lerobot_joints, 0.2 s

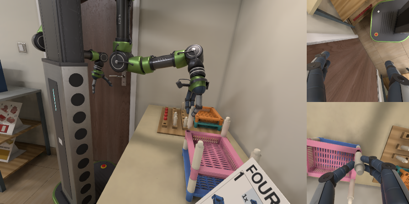R joints 68 -8 113 -35 -85 -120, 154 -577 224, 0 0 -100, 67 74 0, 12, tips 0 -14 144, 12 14 146, -12 16 146. L joints -6 -39 125 0 -109 0, 207 207 164, 29 -3 -96, -95 9 -29, 126, tips 0 75 145, 12 -74 147, -12 -74 147. Torso joints 813. Base. Camera -393 -795 437, 75 59 -31, 64 -76 8
{"right_j1.pos": 68.2, "right_j2.pos": -8.0, "right_j3.pos": 112.7, "right_j4.pos": -35.2, "right_j5.pos": -85.4, "right_j6.pos": -119.6, "right_grip.pos": 9, "right_thumb_x.pos": 0.0, "right_thumb_y.pos": -13.9, "right_thumb_z.pos": 144.0, "right_index_x.pos": 11.5, "right_index_y.pos": 14.4, "right_index_z.pos": 145.6, "right_middle_x.pos": -11.5, "right_middle_y.pos": 15.7, "right_middle_z.pos": 145.8, "left_j1.pos": -5.7, "left_j2.pos": -39.4, "left_j3.pos": 125.2, "left_j4.pos": 0.2, "left_j5.pos": -108.8, "left_j6.pos": 0.1, "left_grip.pos": 100, "left_thumb_x.pos": 0.0, "left_thumb_y.pos": 75.2, "left_thumb_z.pos": 145.4, "left_index_x.pos": 11.5, "left_index_y.pos": -74.1, "left_index_z.pos": 146.5, "left_middle_x.pos": -11.5, "left_middle_y.pos": -74.1, "left_middle_z.pos": 146.5, "t1.pos": 812.5, "forward.pos": 0.0, "left.pos": 0.0, "turn_left.pos": 0.0}

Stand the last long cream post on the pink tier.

{"right_j1.pos": 68.1, "right_j2.pos": -8.1, "right_j3.pos": 112.3, "right_j4.pos": -35.5, "right_j5.pos": -84.9, "right_j6.pos": -119.2, "right_grip.pos": 0, "right_thumb_x.pos": 0.0, "right_thumb_y.pos": 2.8, "right_thumb_z.pos": 136.2, "right_index_x.pos": 11.5, "right_index_y.pos": 0.8, "right_index_z.pos": 139.9, "right_middle_x.pos": -11.5, "right_middle_y.pos": 0.0, "right_middle_z.pos": 139.2, "left_j1.pos": -5.8, "left_j2.pos": -39.4, "left_j3.pos": 125.2, "left_j4.pos": 0.2, "left_j5.pos": -108.8, "left_j6.pos": 0.2, "left_grip.pos": 100, "left_thumb_x.pos": 0.0, "left_thumb_y.pos": 75.2, "left_thumb_z.pos": 145.4, "left_index_x.pos": 11.5, "left_index_y.pos": -74.1, "left_index_z.pos": 146.5, "left_middle_x.pos": -11.5, "left_middle_y.pos": -74.1, "left_middle_z.pos": 146.5, "t1.pos": 812.5, "forward.pos": 0.0, "left.pos": 0.0, "turn_left.pos": 0.0}
